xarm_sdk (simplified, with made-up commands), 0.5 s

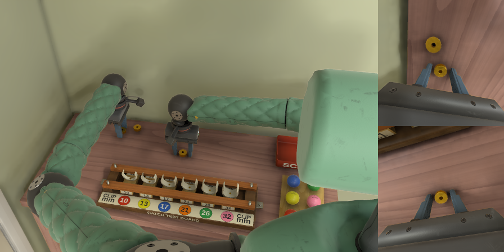R 821 195 16, 0 0 -100, 26 97 0, 44. L 958 422 16, 0 0 -100, -97 26 0, 44. Base. Camera -148 223 1022, 74 -4 -67, -6 -100 -1
right.set_servo_cartesian([821.3, 195.2, 15.7, -180.0, 0.0, 165.1])
right.set_gripper_position(337)
left.set_servo_cartesian([958.5, 422.5, 16.0, -179.9, -0.1, -105.0])
left.set_gripper_position(340)
base.move(0.0, 0.0, 0.0)

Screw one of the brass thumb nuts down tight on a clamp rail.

right.set_servo_cartesian([821.3, 195.5, 15.6, -180.0, 0.0, 165.1])
right.set_gripper_position(152)
left.set_servo_cartesian([958.6, 422.4, 15.9, -179.9, -0.1, -105.0])
left.set_gripper_position(155)
